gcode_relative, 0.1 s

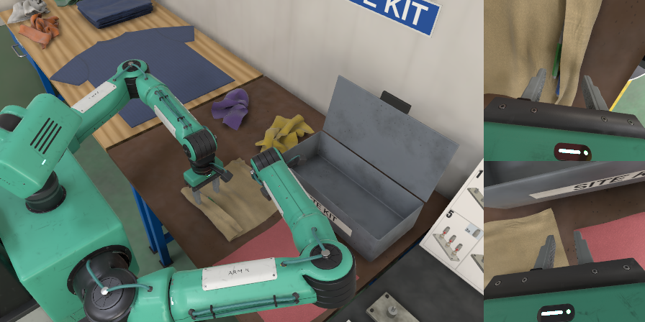R 608 -146 55, 30 -1 -95, -2 -100 0, 30. L 446 15 59, 1 0 -100, -100 -4 -1, 58. Base. Camera 49 -682 1012, 43 56 -71, 78 -62 -2

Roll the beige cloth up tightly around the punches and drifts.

T1 G91 G1 X0.8 Y1.9 Z-0.6
T2 G91 G1 X3.3 Y1.4 Z-0.2 A0.2 B-0.4 C1.4 S57.8
